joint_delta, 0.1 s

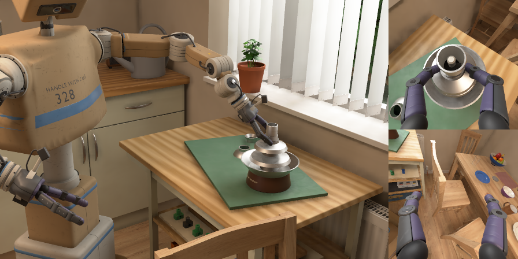R joints -30 45 57 134 -68 -6 146, 359 -423 261, 82 28 -50, 46 -84 28, 126, tips 0 -74 146, 0 74 147. L joints 89 32 -101 68 -44 -23 -147, 652 305 188, 67 4 -74, 5 -100 -1, 44, tips 0 30 145, 0 -31 146. Torso joints 560. Base. Camera 857 -1149 776, -29 89 -36, 95 32 1

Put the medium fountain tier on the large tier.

L494498498497508499498485t500469487i500546478 B500500500
